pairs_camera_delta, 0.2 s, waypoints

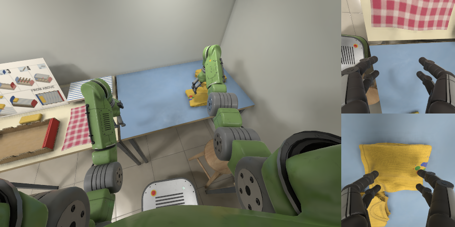R 213 -166 842, 0 56 83, -97 20 -13, 85, tips 18 -50 147, 18 51 147, -18 50 147, -18 -50 146. L -282 15 680, -5 38 92, -24 -90 36, 90, tips 18 53 146, 18 -53 147, -18 -53 147, -18 53 147. Base. Head -8 56. Camera 1470, 0 -56 -83

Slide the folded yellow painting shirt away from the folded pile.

R: position x=-4 y=+11 z=+12 grip=-1 index index_x=+0 index_y=+0 index_z=+0 middle middle_x=+0 middle_y=+0 middle_z=+0 | L: position x=+0 y=+0 z=+0 grip=-1 thumb thumb_x=+0 thumb_y=+0 thumb_z=+0 index index_x=+0 index_y=-1 index_z=-1 middle middle_x=+0 middle_y=+0 middle_z=+0 ring ring_x=+0 ring_y=+0 ring_z=+0 | head pan=-0.1 tilt=+0.0
